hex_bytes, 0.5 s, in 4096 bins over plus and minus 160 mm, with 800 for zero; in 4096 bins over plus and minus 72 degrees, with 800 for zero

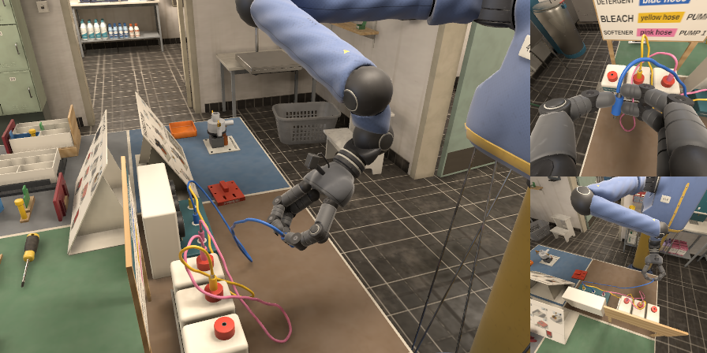R 33 492 626, -66 61 -43, -44 14 89, 6, tips 0 -16 158, 15 11 160, -15 14 160. Base. Camera 764, 0 49 87, 100 0 0

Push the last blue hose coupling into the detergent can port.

862694AEF7C4A2C75CFFF800800800800800800800800800801800800
